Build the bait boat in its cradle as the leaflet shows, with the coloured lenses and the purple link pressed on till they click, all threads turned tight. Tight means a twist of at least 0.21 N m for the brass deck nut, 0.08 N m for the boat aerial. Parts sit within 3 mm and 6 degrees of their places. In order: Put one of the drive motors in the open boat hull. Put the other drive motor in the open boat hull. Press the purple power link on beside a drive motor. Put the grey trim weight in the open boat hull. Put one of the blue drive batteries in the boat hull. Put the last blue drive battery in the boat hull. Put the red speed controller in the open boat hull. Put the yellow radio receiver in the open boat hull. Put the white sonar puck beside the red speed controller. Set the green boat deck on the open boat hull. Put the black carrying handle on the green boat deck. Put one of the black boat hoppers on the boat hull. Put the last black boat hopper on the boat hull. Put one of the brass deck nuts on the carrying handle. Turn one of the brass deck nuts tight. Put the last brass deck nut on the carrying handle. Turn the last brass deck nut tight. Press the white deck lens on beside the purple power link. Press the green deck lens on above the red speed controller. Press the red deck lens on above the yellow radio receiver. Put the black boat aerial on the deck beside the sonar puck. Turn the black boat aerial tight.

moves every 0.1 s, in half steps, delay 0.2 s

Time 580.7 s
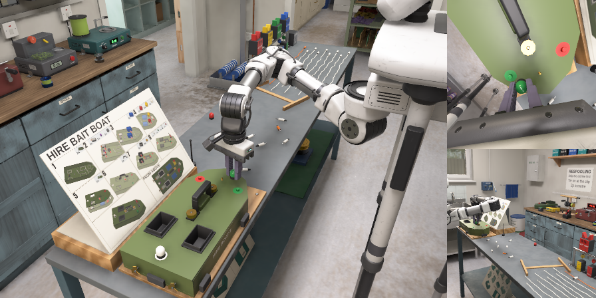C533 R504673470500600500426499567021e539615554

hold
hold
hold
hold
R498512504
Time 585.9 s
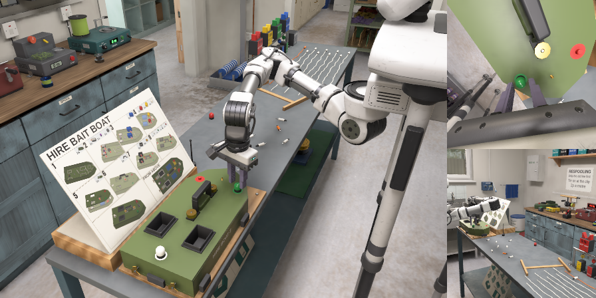C533 R505673466500600500426500568031e536614551

R482488604
R479512618500498500500
R479520618500498500507
R479520618e567540548
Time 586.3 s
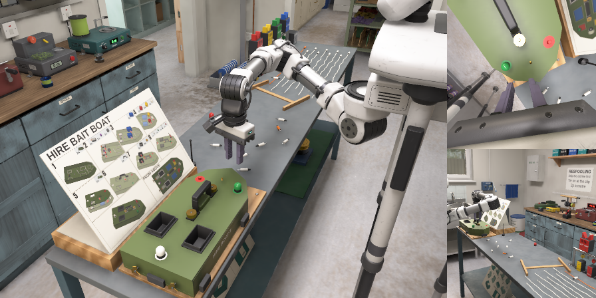C533 R503662481500600500426500567031e547612559

R479520618
R479522618500498500500
R479520618
R479520618
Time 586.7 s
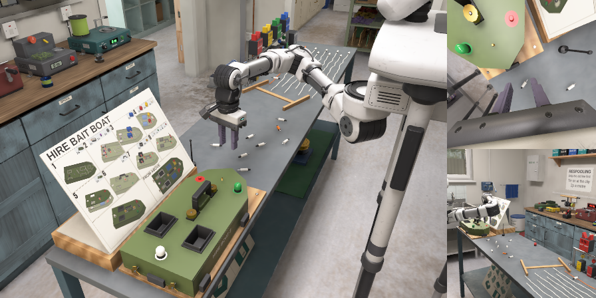C533 R499666507500600500426500567038e562620569

R479520618502498499500
R479520618
R479520618
R479520618501498502500
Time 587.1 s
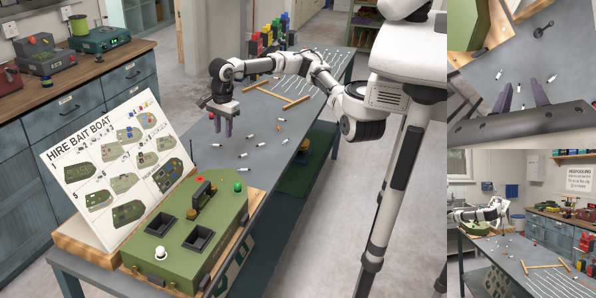C533 R494670532500600499424501565038e573625574

R479520618
R478520617
R478520617502498499500
R478520617
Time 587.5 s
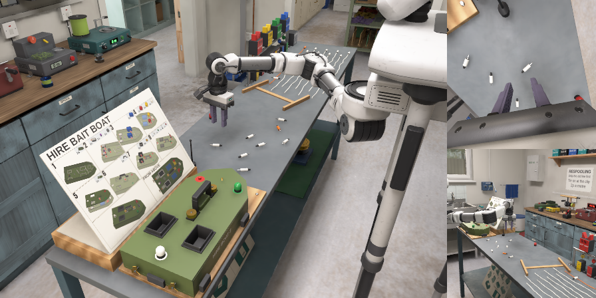C533 R490674558500600500424500565038e577628576

R478520617
R477520618501498502500
R478520617
R478518607
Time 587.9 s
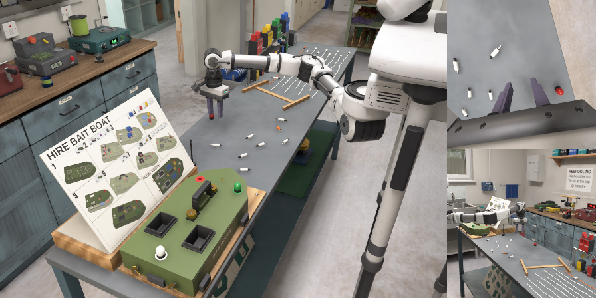C533 R486678584501600500423501564038e574631575

R480516596
R484512573
R487508551
R490504527
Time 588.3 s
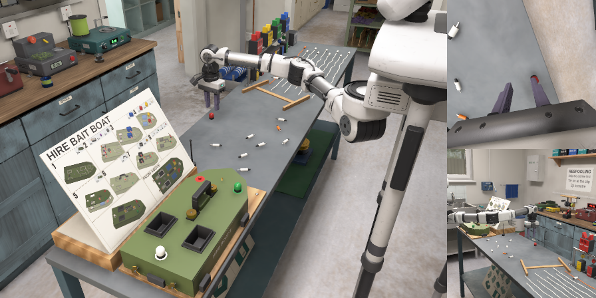C533 R483682608500600499423500563038e565632572

hold
hold
R500498500
hold
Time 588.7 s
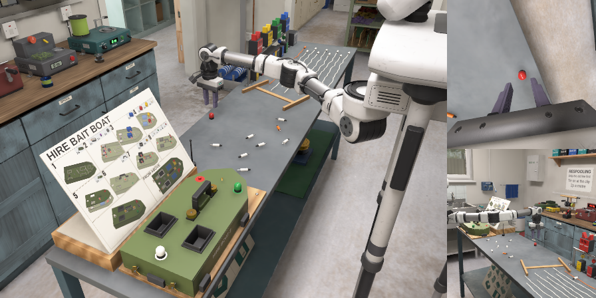C533 R481684615500600500423500563038e559633570

hold
R501520502
R501542504
R501554504
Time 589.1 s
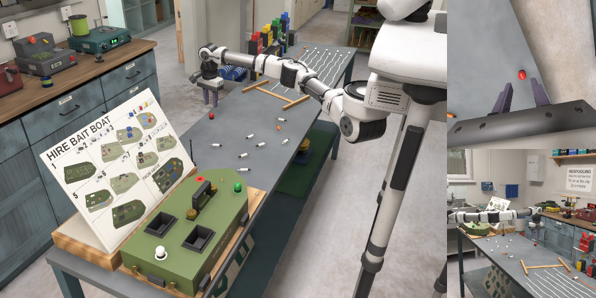C533 R481683615499600500423499563038e559632570

R500554500
R500548500
R500536500
R500520500
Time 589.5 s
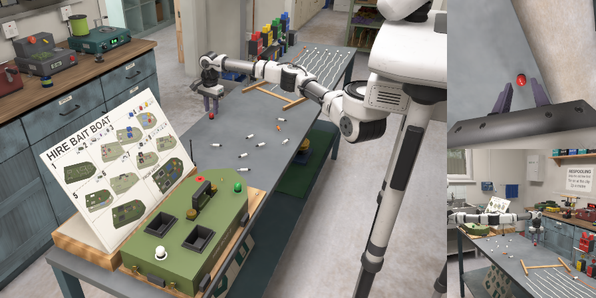C533 R481694616500600500423500563038e559638570

hold
R500500500
R500500500500500500462
hold
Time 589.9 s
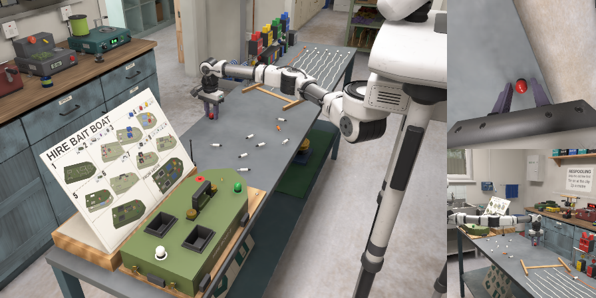C533 R481699616499600500423499563038e559640570

hold
hold
hold
hold
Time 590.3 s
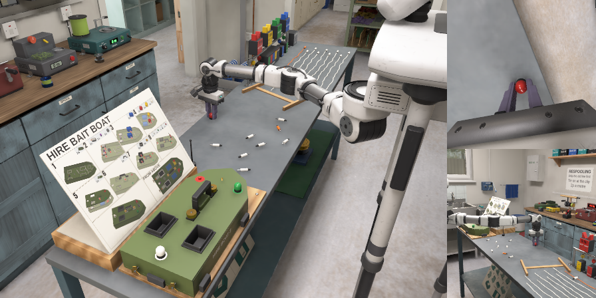C533 R481699616499600500423499563021e559640570

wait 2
R500468500
R500440493
R498442457
R498464415
R498474391e539494516
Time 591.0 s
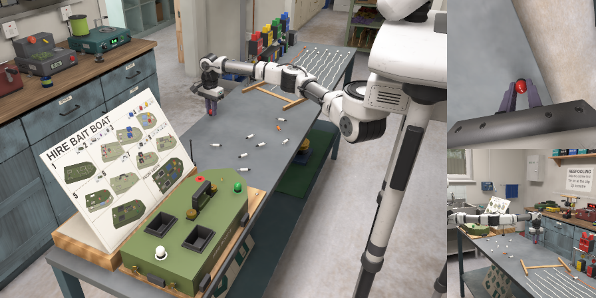C533 R481692615499600500423499563021e560637570

R498474381e528500512
R497472376e517496507
R496470375498502501500e512486503
R496474375
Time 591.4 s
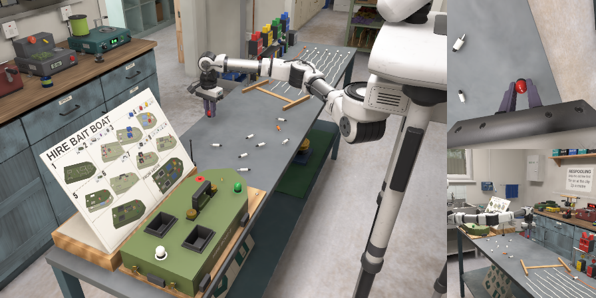C533 R480685594500600501423499563021e568635574

R497474376499502498500
R497472376499502498500
R496472375
R496472375498502501500
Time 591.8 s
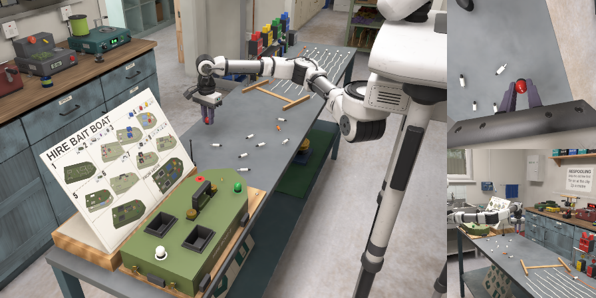C533 R480679567500600501423499564021e569631574

R495474377
R497478376499502498500
R497480376499502498500
R496490375
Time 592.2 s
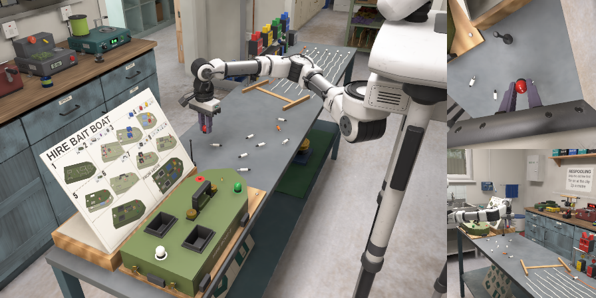C533 R479674540499600501424499565021e562627571

R497498374498502501500e441498466
R497504374e437500461
R497506376500502500500e436498455
R497506384
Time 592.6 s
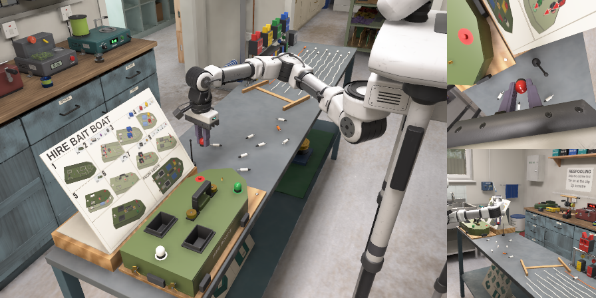C533 R478671513500600500425500566021e550625564

R497506396
R497508421
R500512446
R500508473
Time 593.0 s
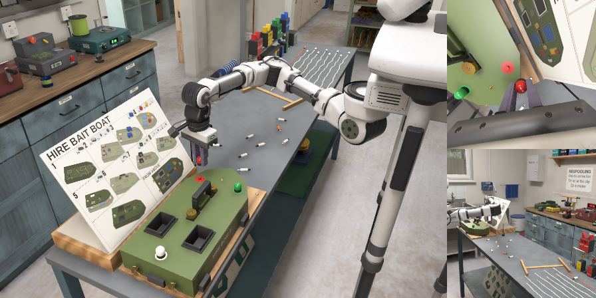C533 R477673488500600501426500567021e537624554

hold
R500500500
hold
hold
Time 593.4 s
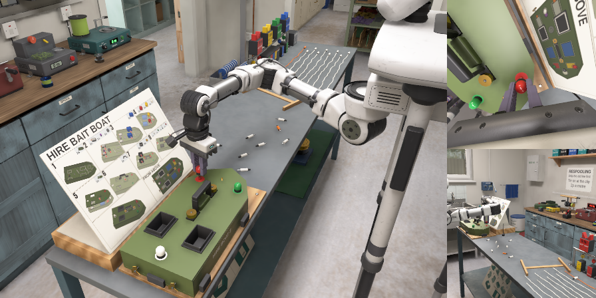C533 R477674481500600500426500567021e533624550

R498514501
R498526501
R500524500498500501500
R500514500
R500508500
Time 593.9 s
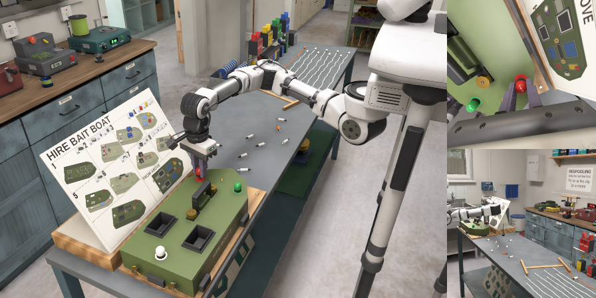C533 R477677481500600500426500567021e533625551

R500504500
hold
hold
hold
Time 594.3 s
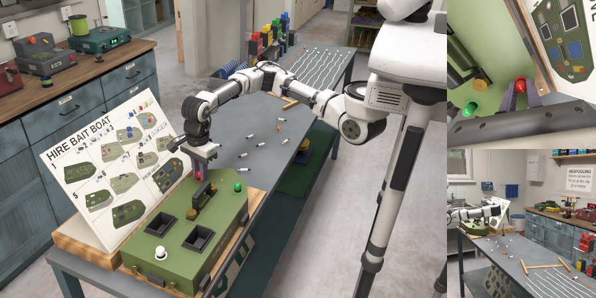C533 R477679481500600500426500567021e533627551

R500504500
R500510500
R500512500
R500516500
R500522500
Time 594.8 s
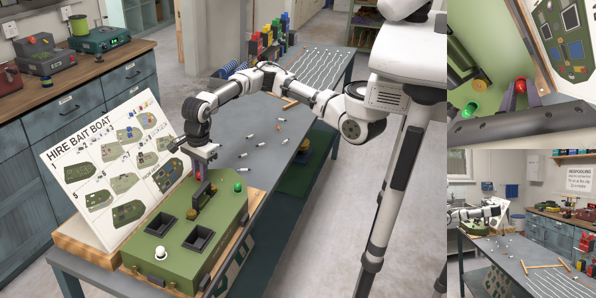C533 R477679481499600499426500567021e533627551

R500526500
R498502501500500500500
hold
R500502500
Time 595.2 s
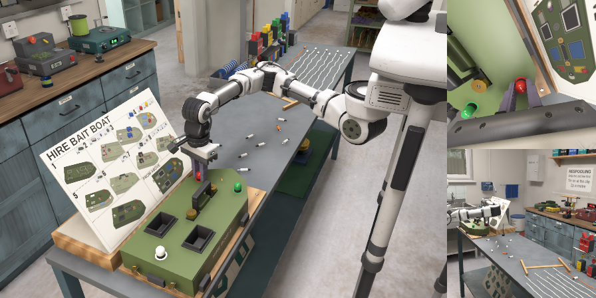C533 R477680481499600499426499567021e533627551

R500502500500500500500
hold
hold
R500502500500500500510
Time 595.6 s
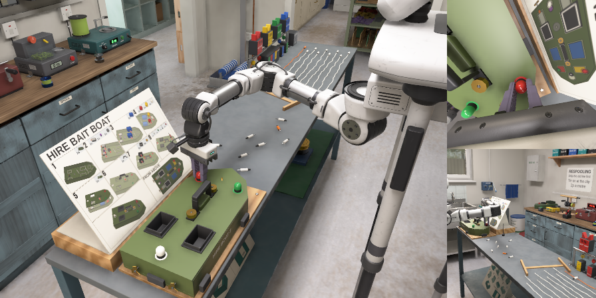C533 R477680481499600499426500567021e533627551

R500502500502500499509
hold
hold
hold
hold
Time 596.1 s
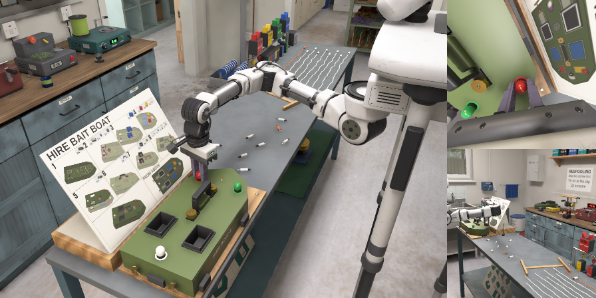C533 R477680481500600500426500567029e533627551

R500466500
R500430503
R498412514500490500500
R493414525500476500500
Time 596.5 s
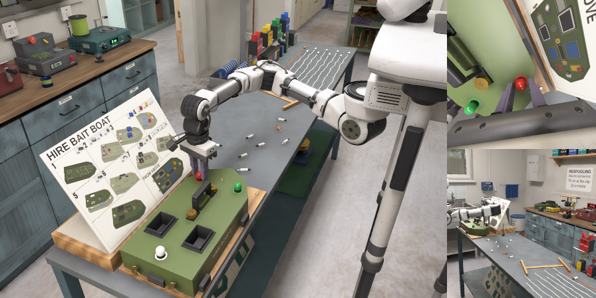C533 R476675481500600500426500567030e533626551

R489440540499456498500
R488472548499438498500e521482515
R488492548500430500500e522486516
R490498544500430500494
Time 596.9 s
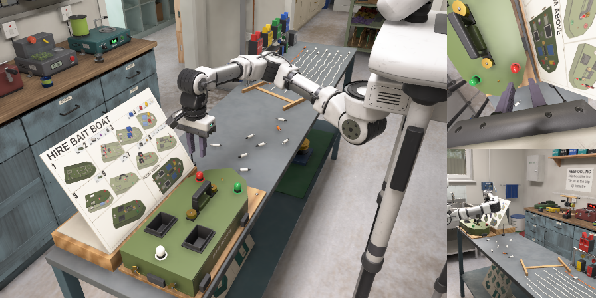C533 R475660487500600499412500547030e535619551

R492502540500430500500
R491504539500430500500e514502512
R491502539500430500500e518488512
R491500536500430500500e511498509
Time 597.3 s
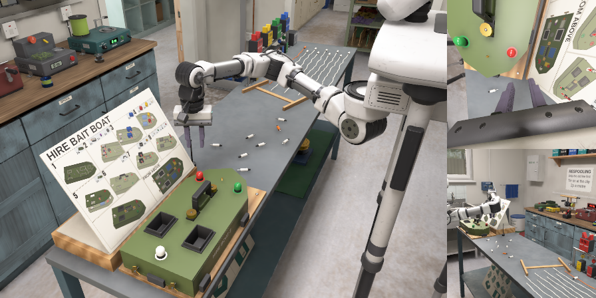C533 R473660497500600499400500496030e539619555

R491502536500430500500e507512510
R490504537500430500500e510508510
R490502537500430500500e516486508
R493500537500430500500e516488508
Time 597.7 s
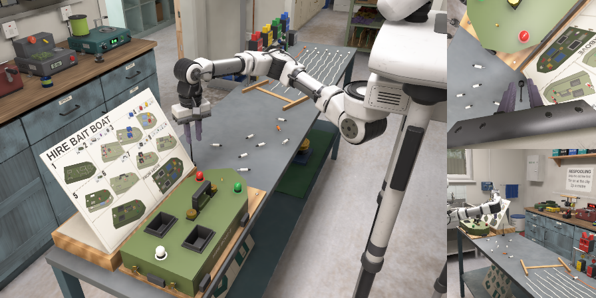C533 R471660505500600500415500447024e542619557

R490500541500430500500
R489504543500430500500
R489504543500436500500
R490502541500442500500
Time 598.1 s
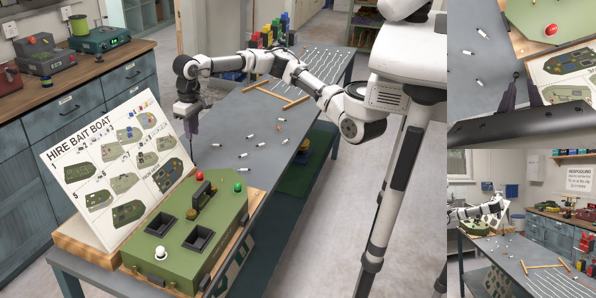C533 R469660513500600500453500412024e544618559

R493500537500454500500
R493502532500468500500
R496502518500484500500
hold
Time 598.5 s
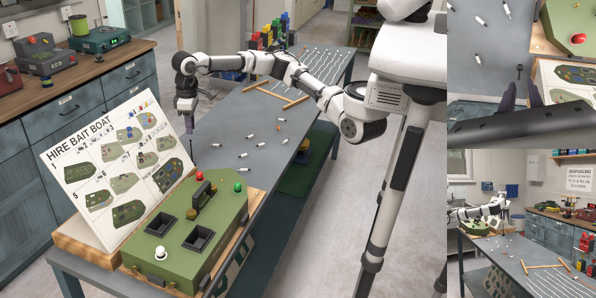C533 R467661522500600500490500400024e546621561

hold
hold
hold
R496526498
R493552497
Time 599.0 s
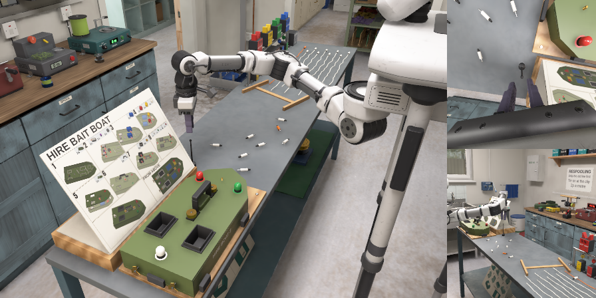C533 R467661523500600500494500400024e546621561

R494570499
R497570500
R500562500
R502550499
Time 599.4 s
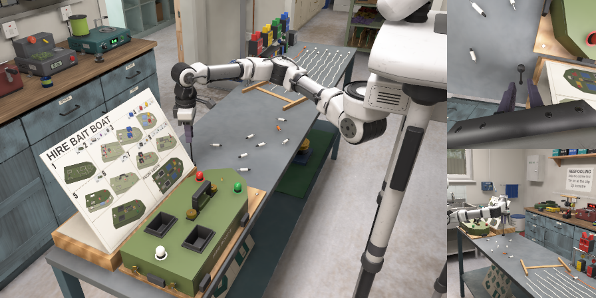C533 R466672523500600500494500400024e546626562

R500528500
hold
R501500502
R500500500500498500476
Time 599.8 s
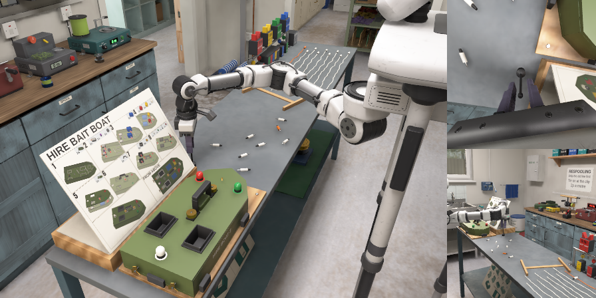C533 R466681523500600500494500400024e546631562

R500500500
hold
hold
hold
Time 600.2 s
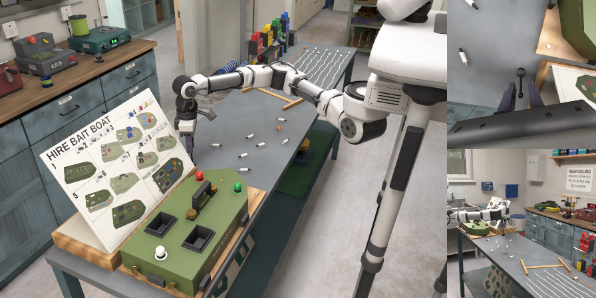C533 R466681523500600500495500400024e546631563

hold
hold
hold
R500470500
R502438499
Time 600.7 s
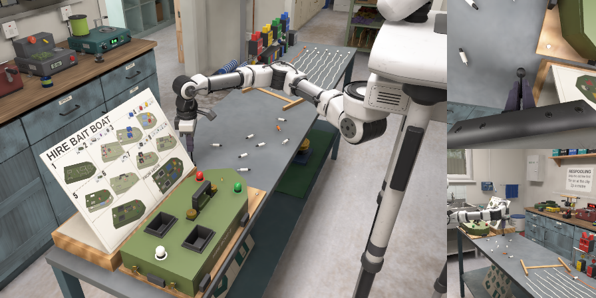C533 R466681523500600500495500400006e546631563

R509420486500498500500
R519422469500492500500
R535434443500480500500
R548450423500470500500
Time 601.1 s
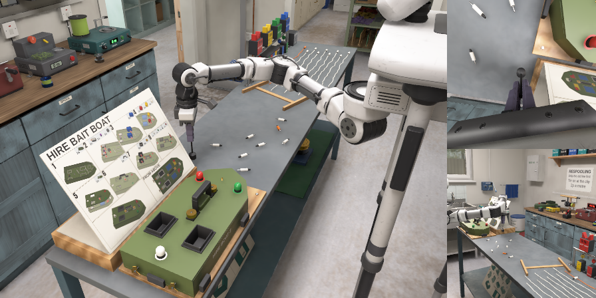C533 R467668521500600500496500400006e546626562

R556464413500462500500e499458488
R558472409499456498500e498456487
R559478408499456498500
R559482408499456498500
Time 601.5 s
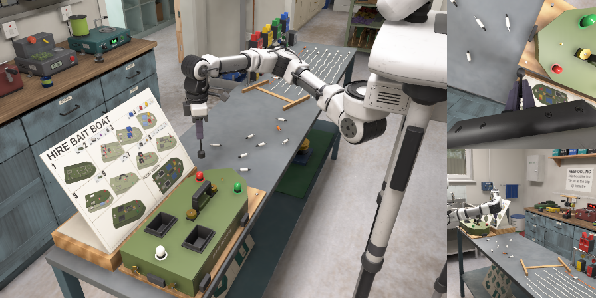C533 R478658504500600500520500402006e546618560

R553486417500462500500
R548490426500472500500
R535500445499482498500
R523510464499490498500
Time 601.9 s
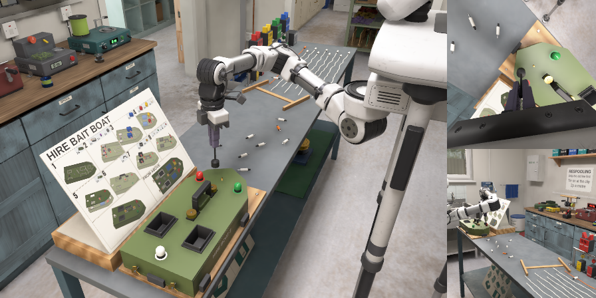C533 R490654486500600501548501412006e543613556

R510510483
R504502495
hold
hold
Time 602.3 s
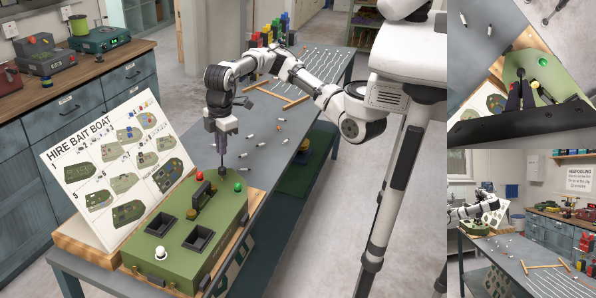C533 R494655479500600500554500416006e540613554

hold
R497514500499498498500
R494526499
R494524499499498498500
R499516498
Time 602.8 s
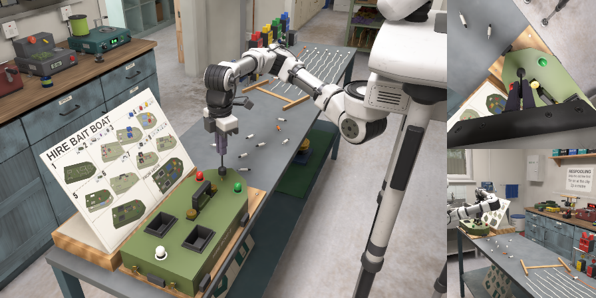C533 R494655479500600500554500416006e540614554

R500508500
hold
hold
hold
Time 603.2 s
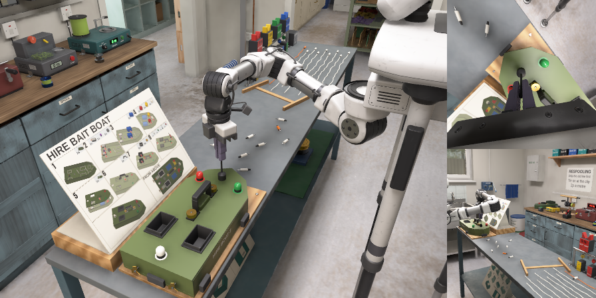C533 R493660479501600499555499417006e539616554

R500504500
R500508500
R500510500
R500500500
hold
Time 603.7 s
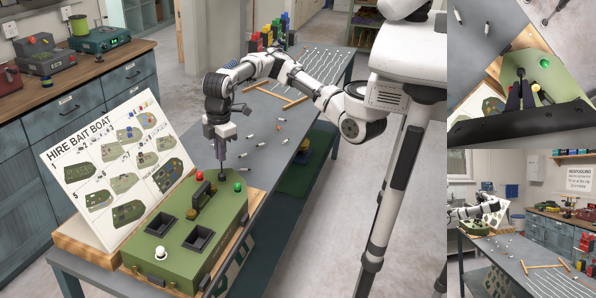C533 R493661479501600499555499417006e539617554

hold
hold
hold
hold
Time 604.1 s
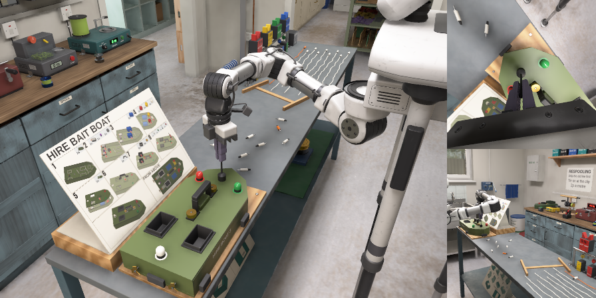C533 R493661479501600499555499417006e539617554

R498500501500546500500
R498500501500594500500
R498500501500612500500
R498500501500612500500
R498500501500612500500
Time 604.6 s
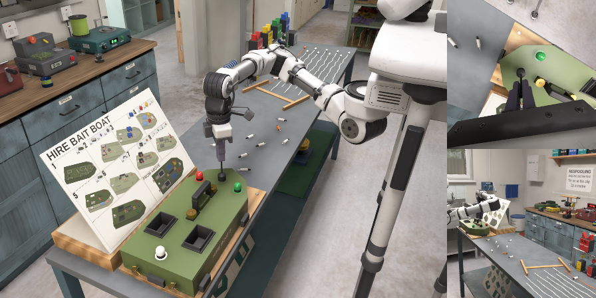C533 R493661479501600499514499401006e540614555

R500500500500612500500e507486500
R500500500502612499500e503494500
R500500500500612500500e500502500
R500500500500612500500
